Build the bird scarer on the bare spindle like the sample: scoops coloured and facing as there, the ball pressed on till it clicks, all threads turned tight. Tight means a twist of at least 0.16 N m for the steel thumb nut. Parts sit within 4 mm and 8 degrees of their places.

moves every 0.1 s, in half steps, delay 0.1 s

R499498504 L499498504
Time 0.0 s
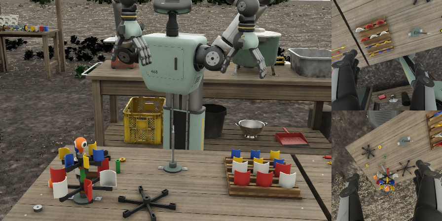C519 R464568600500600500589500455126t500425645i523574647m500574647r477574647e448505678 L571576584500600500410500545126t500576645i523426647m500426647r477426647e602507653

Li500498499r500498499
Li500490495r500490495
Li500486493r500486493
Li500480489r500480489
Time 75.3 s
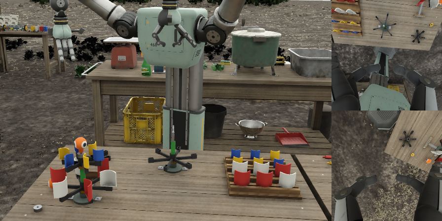C519 R387575650500600500540500408038t500471629i523601631m500526631r477601631e381497723 L503558620500600500400500508026t500523629i523398629m500479631r477400631e579481617

hold
hold
hold
hold
B499498505
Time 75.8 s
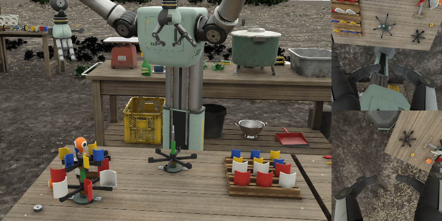C519 R387576650500600500540500408038t500471629i523601631m500526631r477601631e381496723 L503558620500600500400500507026t500523629i523398629m500479631r477400631e579480616

B498493517
B497487534
B495482549
B494477561
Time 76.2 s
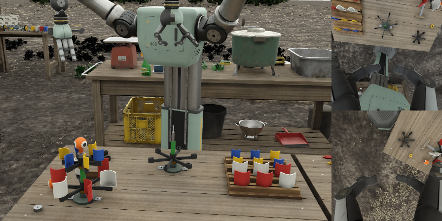C519 R389575646500600500544500410038t500471629i523601631m500526631r477601631e378496719 L506558621500600500400500502026t500523629i523398629m500479631r477400631e582480622

B494474567
B494474568
B494476565
B495480555
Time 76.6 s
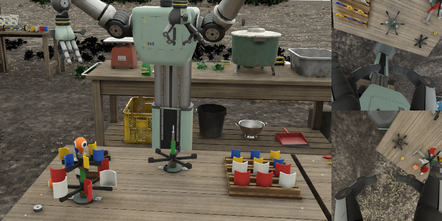C519 R395575630500600500561500421038t500471629i523601631m500526631r477601631e371496699 L514558629500600500401500483026t500523629i523398629m500479631r477400631e589480644

B496484542
B497490527
B499496511
hold
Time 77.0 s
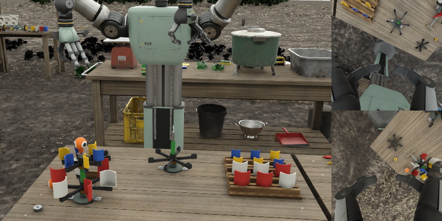C519 R401576620500600500571500429038t500471629i523601631m500526631r477601631e368496685 L519558634500600500405500470026t500523629i523398629m500479631r477400631e592480659

hold
hold
hold
hold
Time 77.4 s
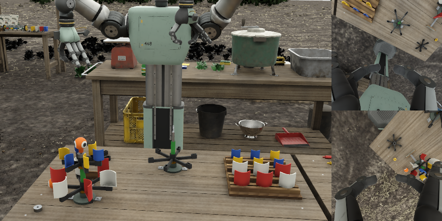C519 R401576620500600500571500429038t500471629i523601631m500526631r477601631e368496685 L520558634500600500405500470026t500523629i523398629m500479631r477400631e592480659

R499516498500504500500
R499536490500508500500
R498568480500516500500
R495598470500522500500e497534455
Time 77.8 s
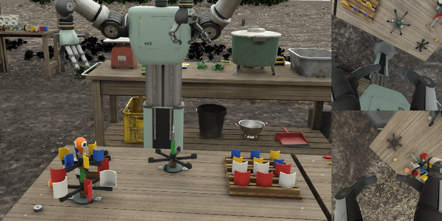C519 R401579619500600500569500427038t500471629i523601631m500526631r477601631e368498683 L520558635500600500405500470026t500523629i523398629m500479631r477400631e592480659

R496614466498526501500e494548447
R496618466498528501500e491566442
R496622466498528501500e490582440
R495624464498528501500e493592442
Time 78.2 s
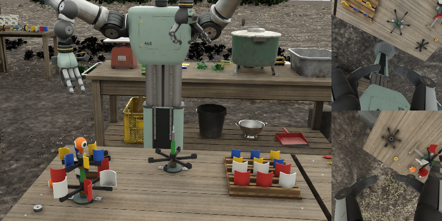C519 R400606610500600501552501414038t500471629i523601631m500526631r477601631e366513669 L520558634500600500405500470026t500523629i523398629m500479631r477400631e592480659

R495622464498528501500e500586446
R495622464498528501500e506586450
R495622464496526501500e511590453
R495622464496528501500e518588455
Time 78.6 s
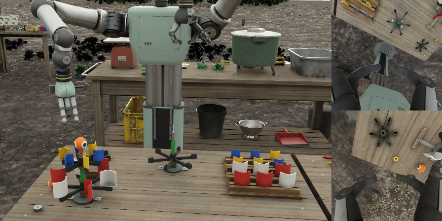C519 R398629603500600501535501406038t500471629i523601631m500526631r477601631e366527660 L520558634500600500405500470026t500523629i523398629m500479631r477400631e592480659

R495620464498528501500e526580454
R498620465498526501500e534576454 Le497500497
R499614469498522501500e540574459
R499604475498518501500e538570467
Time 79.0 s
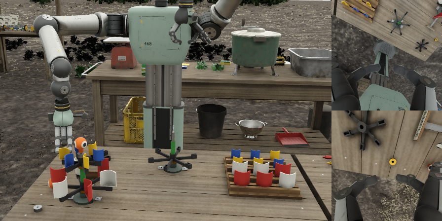C519 R397660593500600501513501401038t500471629i523601631m500526631r477601631e374549648 L520558634500600500405500470026t500523629i523398629m500479631r477400631e592480659

R500576485496512499500e528552475
R500544494
R501516498498502501500
hold
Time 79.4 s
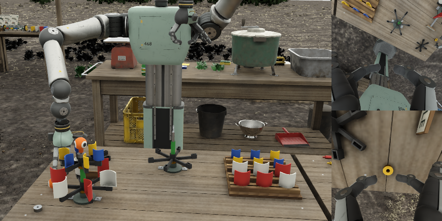C519 R396674590500600500506500400038t500471629i523601631m500526631r477601631e377555646 L520558634500600500405500470026t500523629i523398629m500479631r477400631e592480659

hold
hold
R501498502
hold
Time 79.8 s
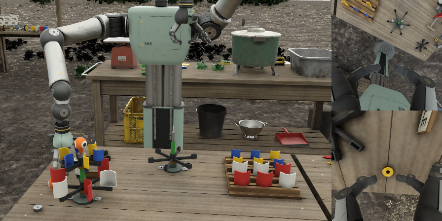C519 R396675590500600500505500400038t500471629i523601631m500526631r477601631e378556645 L520558634500600500405500470026t500523629i523398629m500479631r477400631e592480659

hold
R502498501
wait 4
R501496502
hold
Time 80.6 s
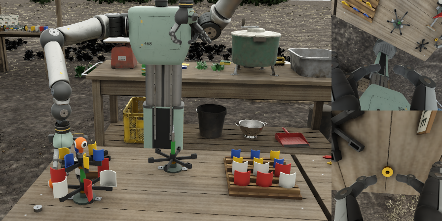C519 R396675590500600500505500400038t500471629i523601631m500526631r477601631e378556645 L520558634500600500405500470026t500523629i523398629m500479631r477400631e592480659

hold
hold
R500514500
R499528496498498501500
R499534498
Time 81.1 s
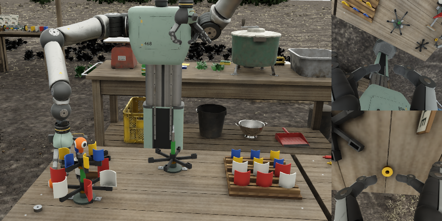C519 R396676590500600500505500400038t500471629i523601631m500526631r477601631e378557645 L520558634500600500405500470026t500523629i523398629m500479631r477400631e592480659

R502528499t500502500i500502498m500498500r500502498
R501518502t500505500m500495500
R501506502t500505500m500495500
Rt500505499m500495500
